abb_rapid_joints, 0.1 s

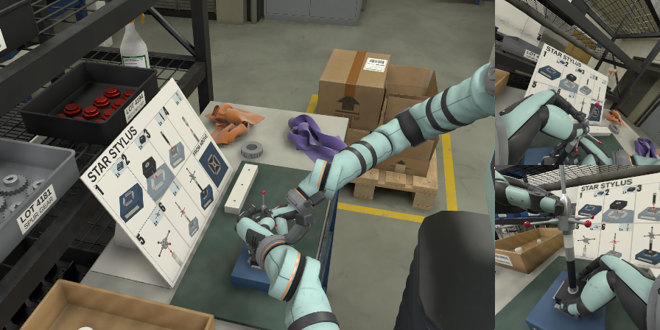R joints 31 36 -52 103 36 -41 95, 457 -14 920, 0 74 -67, 100 0 0, 25, tips 13 13 104, 12 64 105, 5 38 52. L joints 33 41 -49 111 33 -24 110, 457 -6 1042, 0 -96 -27, -100 0 1, 0, tips 13 -31 104, 14 -47 104, 5 -38 53. Torso joints 340. Base. Camera 284 649 1649, 24 -77 -59, -96 -28 -2
T_ROB_R: MoveAbsJ [30.8,36.3,-51.8,103.4,35.9,-40.9,95.0], vmax, fine, tool0;
T_ROB_R: g_MoveTo 24.8;
T_ROB_R: Set_thumb [12.8,13.5,104.3];
T_ROB_R: Set_index [11.9,64.0,104.9];
T_ROB_R: Set_middle [5.2,37.8,52.4];
T_ROB_L: MoveAbsJ [33.2,41.0,-48.8,111.1,33.3,-23.8,110.0], vmax, fine, tool0;
T_ROB_L: g_MoveTo 0.0;
T_ROB_L: Set_thumb [13.2,-31.1,104.2];
T_ROB_L: Set_index [13.7,-47.4,104.4];
T_ROB_L: Set_middle [5.4,-37.6,53.0];
Set_torso [340.0];
Set_base [0.0,0.0,0.0];

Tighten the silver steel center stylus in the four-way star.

T_ROB_R: MoveAbsJ [30.8,36.3,-51.9,103.3,36.0,-40.8,94.9], vmax, fine, tool0;
T_ROB_R: g_MoveTo 9.6;
T_ROB_R: Set_thumb [11.8,33.5,100.3];
T_ROB_R: Set_index [14.7,43.0,99.9];
T_ROB_R: Set_middle [5.2,37.8,52.3];
T_ROB_L: MoveAbsJ [33.6,41.3,-49.2,110.8,33.5,-23.0,109.6], vmax, fine, tool0;
T_ROB_L: Set_thumb [13.2,-30.1,104.2];
T_ROB_L: Set_index [13.7,-48.4,104.4];
T_ROB_L: Set_middle [5.3,-37.6,52.9];
Set_base [0.1,0.2,0.0];
